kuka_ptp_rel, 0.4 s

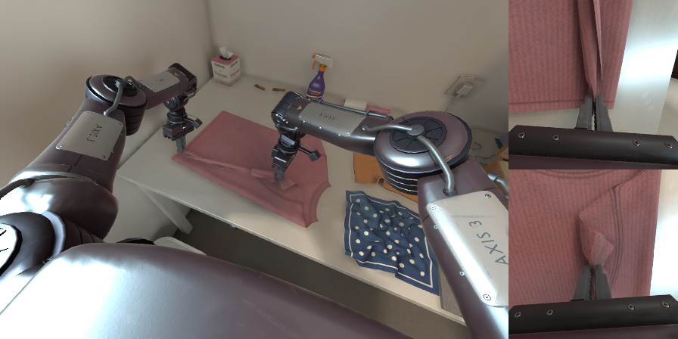R joints 93 -16 -126 46 -66 36 75, 523 72 49, -17 3 -99, -97 16 17, 5. L joints 86 35 -125 32 -83 26 -13, 515 487 36, -27 4 -96, -95 16 28, 3. Torso joints 707. Base. Head 20 54. Camera 126 29 628, 54 20 -82, 34 -94 0

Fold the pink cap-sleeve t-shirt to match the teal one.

R: PTP_REL {A1 -2.21, A2 -1.95, A3 -2.58, A4 -4.23, A5 0.77, A6 1.79, A7 -1.16}
R: GRIP(6.7)
L: PTP_REL {A1 -0.61, A2 -3.44, A3 -6.65, A4 -3.76, A5 1.21, A6 6.80, A7 -0.25}
L: GRIP(0.2)
SET_torso({t1 -1.7})
